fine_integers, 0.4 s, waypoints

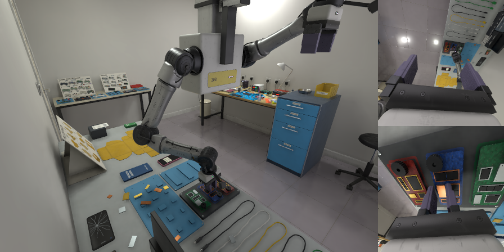R 266 -232 838, 0 14 -99, 2 -99 -14, 22. L 508 -52 1435, 0 0 -100, 0 -100 0, 94. Base. Camera 751 -704 1449, -74 54 -40, 59 80 -2
26583,-23201,83790,-30041,-264,-22,2170,50800,-5164,143513,-31411,-6,13,9400,0,0,0

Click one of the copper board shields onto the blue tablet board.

26595,-23306,84338,-30123,-268,-44,579,50792,-5187,143493,-31413,-11,16,9400,-2,0,-1
